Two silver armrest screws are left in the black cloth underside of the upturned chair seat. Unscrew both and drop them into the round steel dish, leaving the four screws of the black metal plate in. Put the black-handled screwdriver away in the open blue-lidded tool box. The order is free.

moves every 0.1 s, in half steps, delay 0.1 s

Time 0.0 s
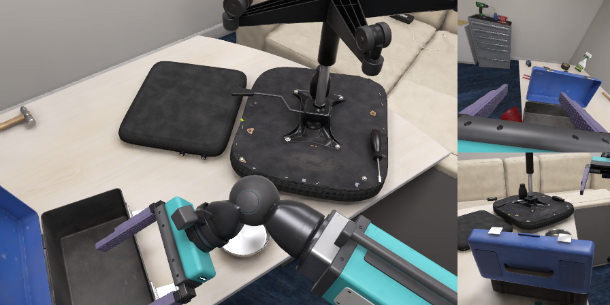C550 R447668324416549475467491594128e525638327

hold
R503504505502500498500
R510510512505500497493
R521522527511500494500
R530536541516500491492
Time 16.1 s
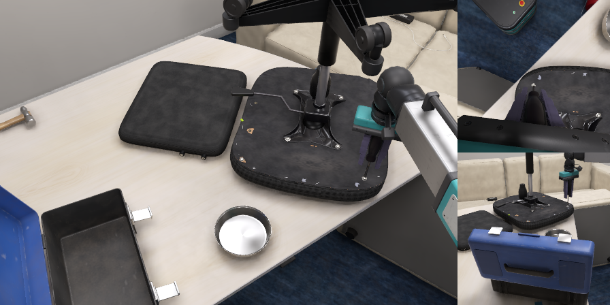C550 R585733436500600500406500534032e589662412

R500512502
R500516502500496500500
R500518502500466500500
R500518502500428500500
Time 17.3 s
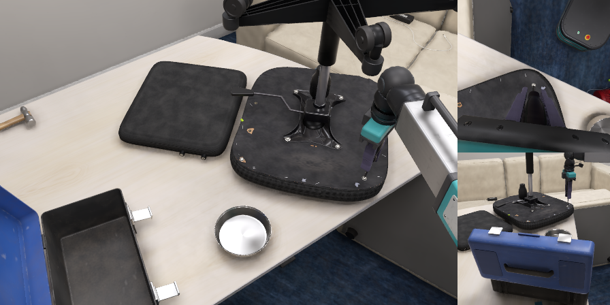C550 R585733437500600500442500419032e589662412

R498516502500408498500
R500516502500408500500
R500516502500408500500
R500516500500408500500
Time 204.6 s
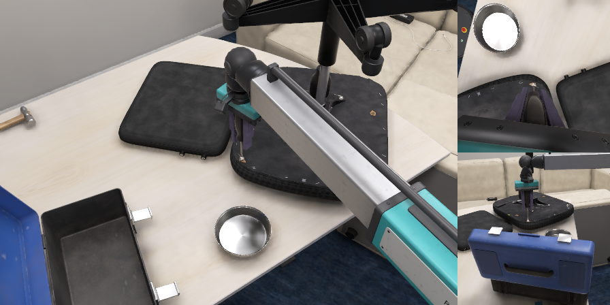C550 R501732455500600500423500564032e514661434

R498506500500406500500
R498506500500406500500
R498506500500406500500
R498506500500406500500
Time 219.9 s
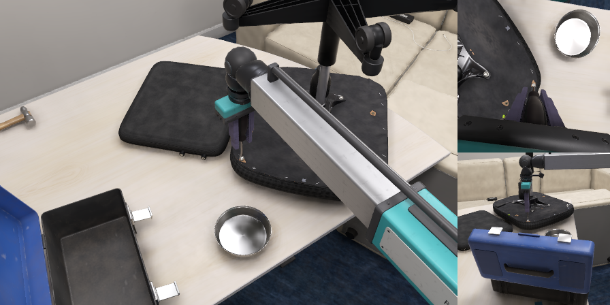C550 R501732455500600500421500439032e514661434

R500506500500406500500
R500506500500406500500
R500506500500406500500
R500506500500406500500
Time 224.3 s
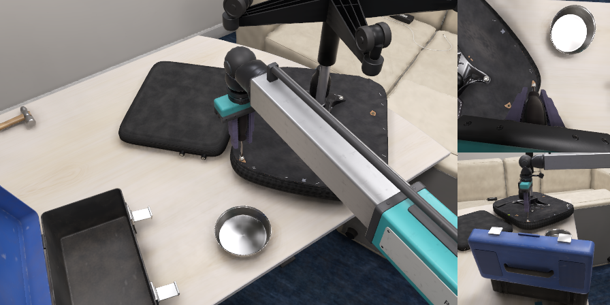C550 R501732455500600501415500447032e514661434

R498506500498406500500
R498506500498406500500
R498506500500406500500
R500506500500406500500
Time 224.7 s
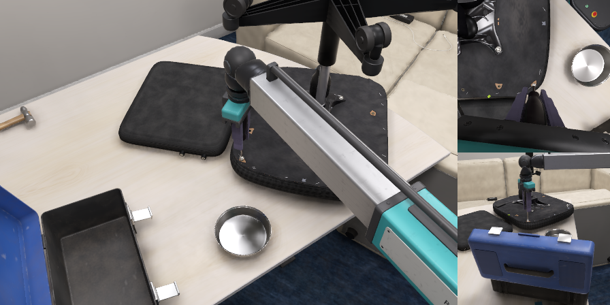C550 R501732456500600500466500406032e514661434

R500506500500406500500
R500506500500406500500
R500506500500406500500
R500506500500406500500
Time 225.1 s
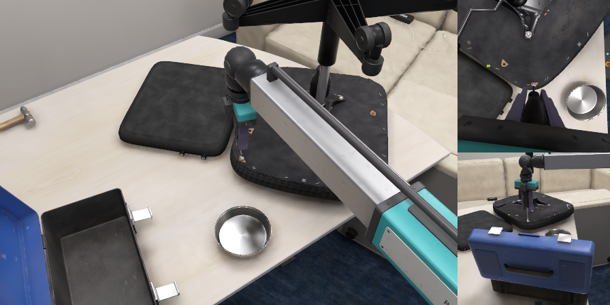C550 R501732456500600500532500405032e514661434

R500506500500406500500
R500506500500406500500
R500506500500406500500
R500506500500406500500
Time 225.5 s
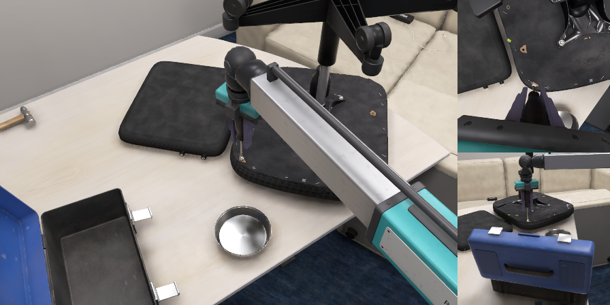C550 R501732456500600500584500445032e514661434

R500506500500406500500
R500506500500406500500
R500506500500408500500
R500502500500436500500
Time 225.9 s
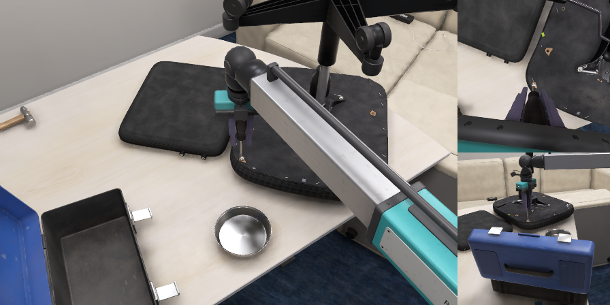C550 R501732455500600500600500509032e514661434

R500496500
R500494500500522500500
R502494500500562500500
R502498500500584500500
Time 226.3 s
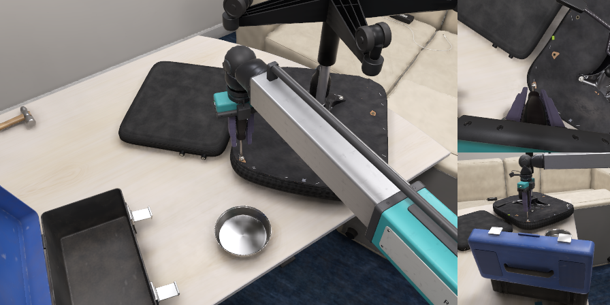C550 R501731455500600500599500514032e514660434

R500500500500590500500
R500500500500592500500
R500500500500592500500
R500500500500592500500
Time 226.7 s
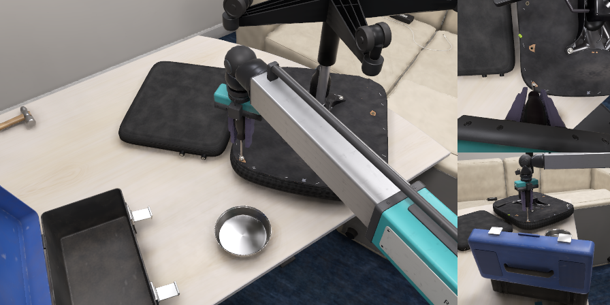C550 R501731455500600500587500451032e514660434

R500500500498590500500
R500500500498590500500
R500500500500590500500
R500500500500592500500
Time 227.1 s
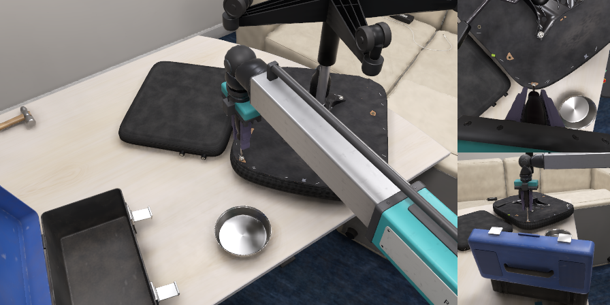C550 R501731456500600500539500408032e514660434

R500498500500592500500
R500500500500590500500
R500500500500590500500
R500500500500592500500
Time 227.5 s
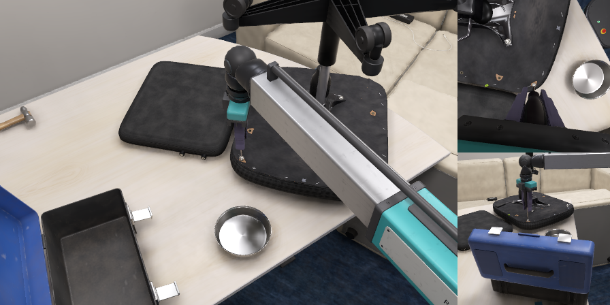C550 R501731456500600500474500404032e514661434

R500498500500592500500
R500500500498590500500
R500500498498590500500
R500500500500590500500
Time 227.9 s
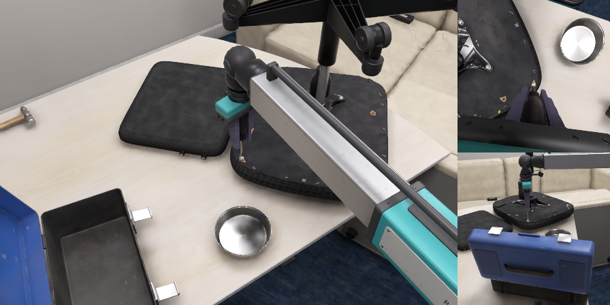C550 R501731455500600500420500440032e514661434

R500502500500568500500
R500506500500532500500
R500506500500508500500
R500506500
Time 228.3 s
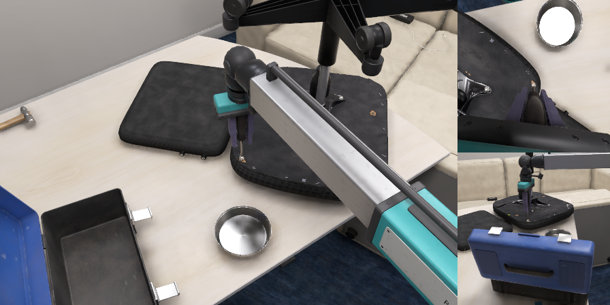C550 R501732455500600500403500476032e514661434

R500506500500500500500
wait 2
R500506500500476500500
R500506500500440500500
R500506500500416500500
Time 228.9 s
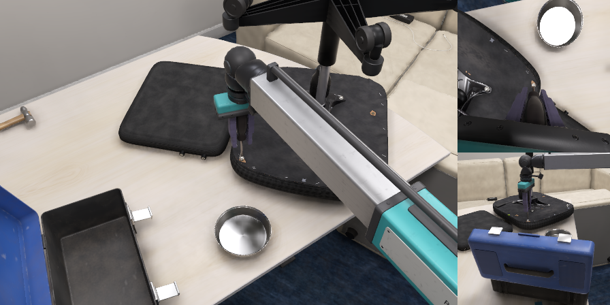C550 R501732455500600500404500471032e514661434

R500506500500408500500
R500506502500406500500
R500506502500406500500
R500506500500406500500
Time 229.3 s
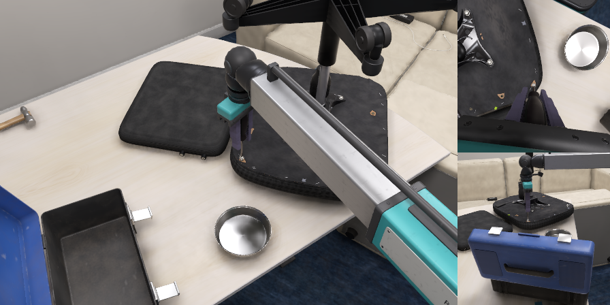C550 R501732455500600500433500426032e514661434

R500506500500406500500
R500506500500406500500
R500506500500406500500
R498506500500406500500
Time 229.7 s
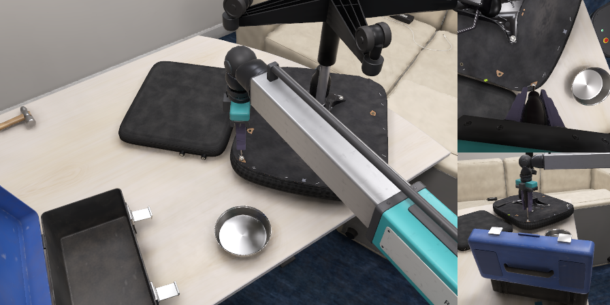C550 R501732455500600500493500400032e514661434

R498506500500406500500
R498506500500406500500
R500506500500406500500
R500506500500406500500
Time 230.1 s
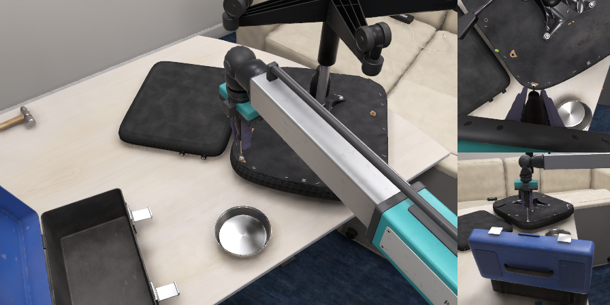C550 R501732455500600500563500422032e514661434

R500506500500406500500
R500506500500406500500
R500506500500406500500
R500506500500406500500
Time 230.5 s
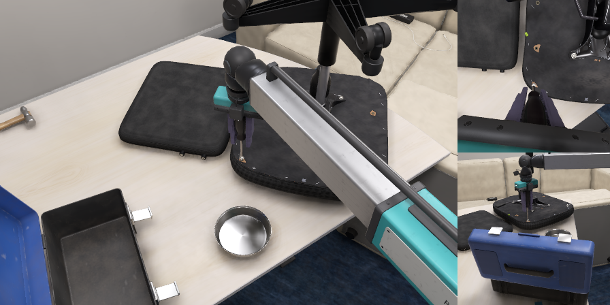C550 R501732455500600500595500470032e514661434

R500504500500424500500
R500498500500458500500
R500494500500502500500
R500494500500548500500
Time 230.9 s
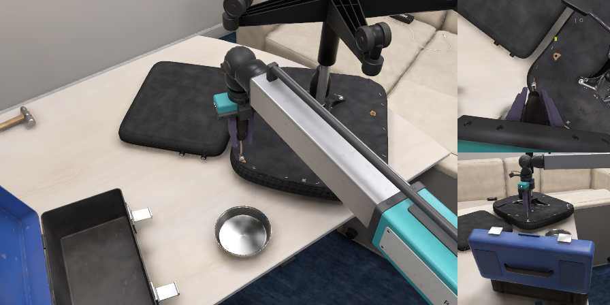C550 R501731455500600500596500528032e514661434

R500496500500580500500
R500500500500590500500
R500500500500590500500
R500500500500590500500
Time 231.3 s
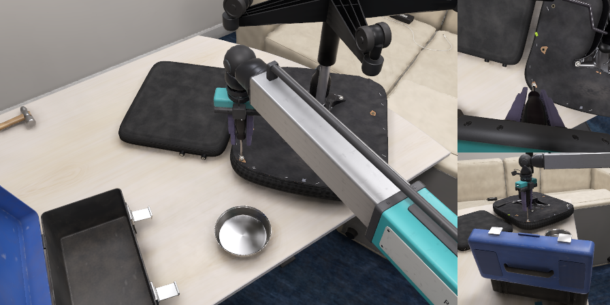C550 R501731455500600500599500488032e514660434

R500500500500592500500
R500500500500592500500
R500500500500590500500
R500500500500590500500
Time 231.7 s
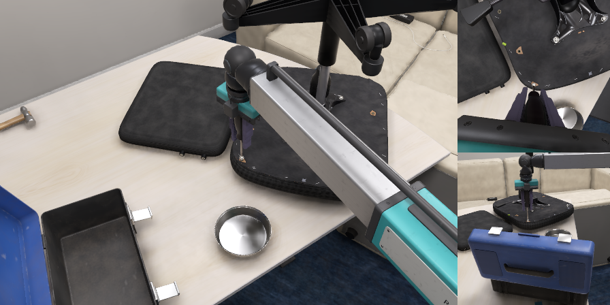C550 R501731455500600500571500430032e514660434

R500500500500592500500
R500500500500592500500
R500498500500590500500
R500498500500590500500
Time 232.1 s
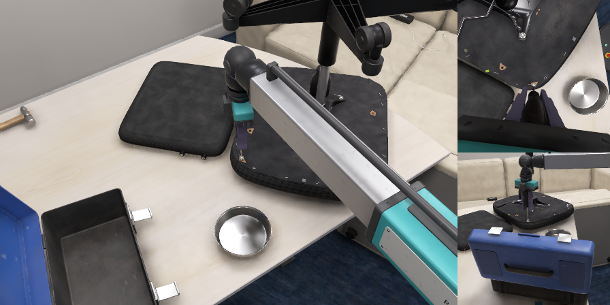C550 R501731456500600500504500400032e514660434

R500500500500592500500
R500500500500592500500
R500500500500592502500
R500500500500592502500
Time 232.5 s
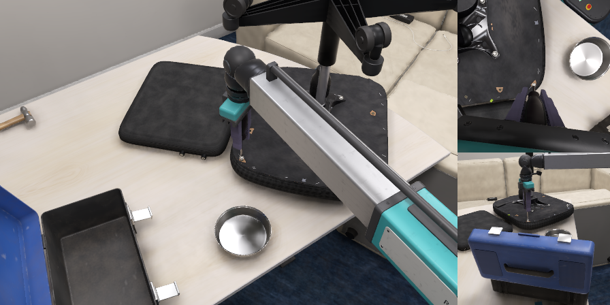C550 R501731456500600500442501419032e513660434

R500500500500590500500
R500500500498580500500
R500504498498548500500
R502508500500516500500
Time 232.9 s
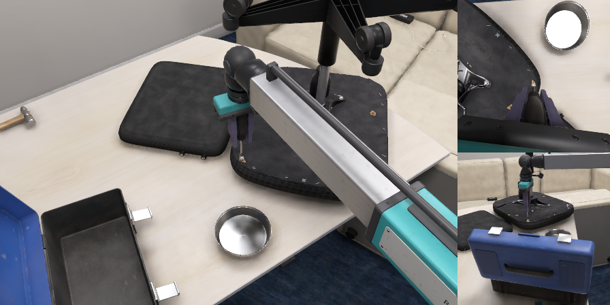C550 R501731455500600500405500470032e514661434

R500506500
hold
R500506500
hold
R500506500500488500500
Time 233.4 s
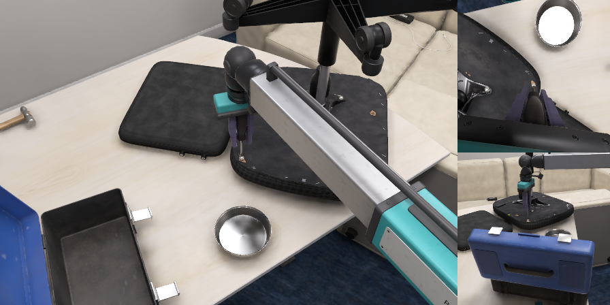C550 R501732455500600500403500477032e514661434

R500506500500454500500
R500506500500424500500
R500506500500410500500
R500506500500406500500
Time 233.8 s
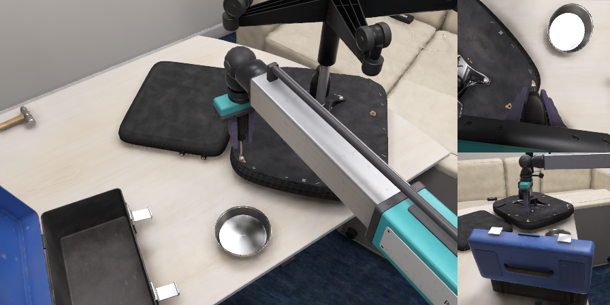C550 R501731455500600500413500450032e514661434

R500506500500406500500
R500506502500406500500
R500506502500406500500
R500506500500406500500
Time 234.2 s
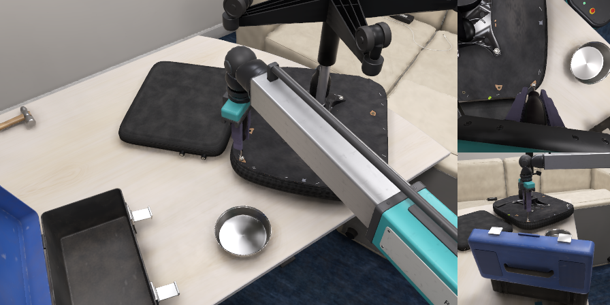C550 R501731455500600500462500407032e514661434

R500506500500406500500
R500506500500406500500
R500506500500406500500
R500506500500406500500
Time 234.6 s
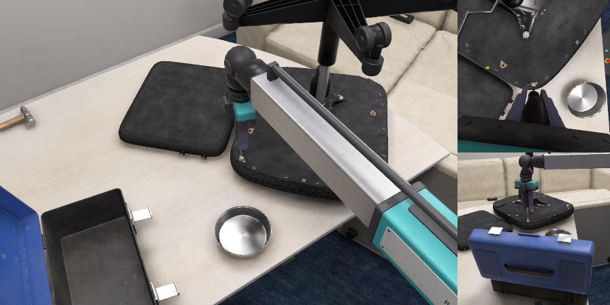C550 R501731455500600500520500402032e514661434

R500506500500406500500
R500506500500406500500
R500506500500406500500
R500506500500406500500
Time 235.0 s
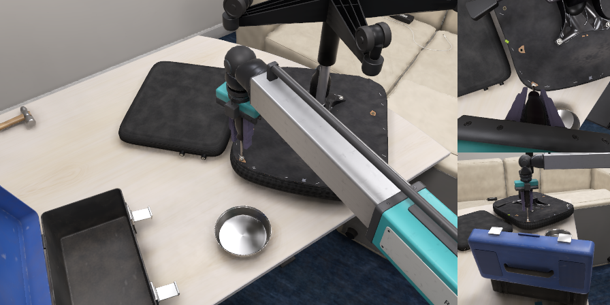C550 R501731455500600500581500442032e514661434

R500506500500406500500
R500506500500406500500
R500506500500412500500
R500500500500444500500
